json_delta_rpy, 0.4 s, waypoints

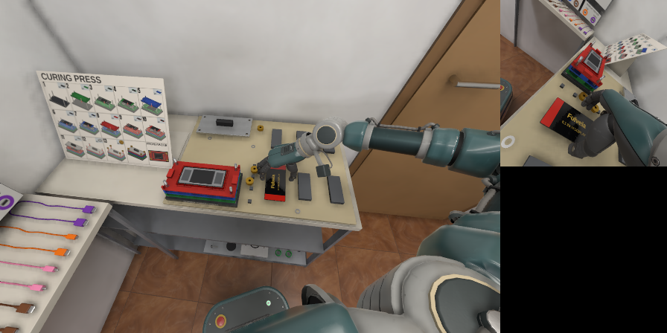R 429 -209 54, 1 2 -100, 41 91 2, 76, tips 15 1 124, 24 92 125, 7 92 126, -10 40 66, -22 39 59. Base. Head -17 53. Camera 123 -26 578, 57 -17 -80, -29 -96 0

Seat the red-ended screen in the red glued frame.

{"arm": {"position": {"x": 0.6, "y": 1.5, "z": -21.2}, "grip": 0.75, "thumb": {"thumb_x": 0.0, "thumb_y": 3.0, "thumb_z": 0.0}, "index": {"index_x": 0.0, "index_y": -3.0, "index_z": 0.0}, "middle": {"middle_x": 0.0, "middle_y": -3.0, "middle_z": 0.0}, "ring": {"ring_x": 0.0, "ring_y": 0.0, "ring_z": 0.2}, "little": {"little_x": 0.5, "little_y": 0.4, "little_z": 0.0}}, "base": {"forward": -0.1, "left": 0.3, "turn_left": 0.0}, "head": {"pan": 0.1, "tilt": 0.0}}
